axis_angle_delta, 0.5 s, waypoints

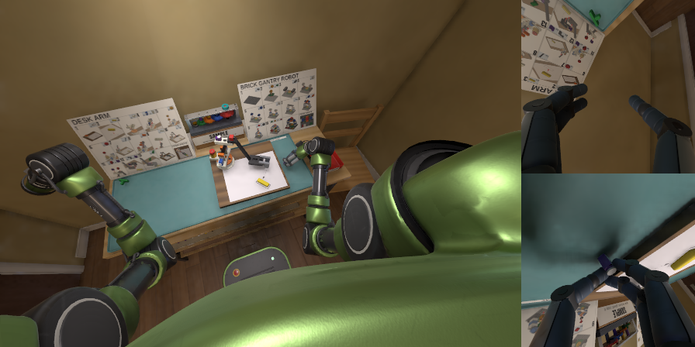R 524 -311 34, 23 57 -79, -71 66 26, 0, tips 0 -7 144, 12 14 147, -12 1 143. L 569 495 282, 65 41 -64, -58 81 -8, 58, tips 0 39 145, 12 -37 146, -12 -37 147. Base. Camera 96 -22 771, 47 -16 -87, -33 -94 0

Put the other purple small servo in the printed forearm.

right position: 0.1 0.1 2.5; thumb: 0.0 1.1 -0.6; index: 0.0 -1.8 -0.7; middle: 0.0 -0.4 -0.2
left position: 1.5 -0.6 -3.6; rotation: -0.69 -0.28 0.66 5.0; gripper: 5.3; thumb: 0.0 -0.4 0.0; index: 0.0 0.3 0.0; middle: 0.0 0.4 -0.1
base: 0.0 0.0 0.0
